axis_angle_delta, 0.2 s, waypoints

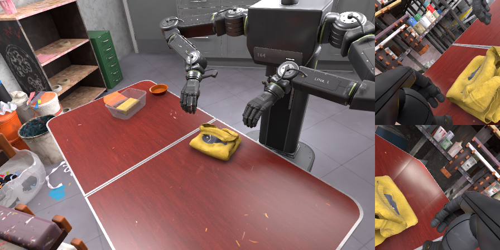R 457 -191 103, 31 11 -94, 87 36 33, 21, tips 13 23 104, 17 56 105, 4 56 105, -11 56 103, -23 58 92. L 425 31 101, 31 -12 -94, -87 37 -33, 20, tips 13 -23 105, 18 -56 105, 3 -56 105, -11 -56 102, -23 -58 92. Base. Camera 1064 292 619, -60 -52 -60, -59 80 -10

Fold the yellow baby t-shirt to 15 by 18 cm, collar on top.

right position: 1.9 -2.2 1.0; rotation: -0.32 0.92 0.23 8.6; gripper: 2.1; thumb: 0.0 0.0 0.0; middle: 0.0 0.1 0.0; little: 0.0 0.0 0.0
left position: 0.9 1.7 1.0; rotation: 0.36 0.92 -0.15 8.7; gripper: 2.0; thumb: 0.0 0.1 0.0; middle: 0.0 0.0 0.0; ring: 0.0 0.1 0.0; little: 0.0 0.0 0.0
base: 0.0 0.0 0.0
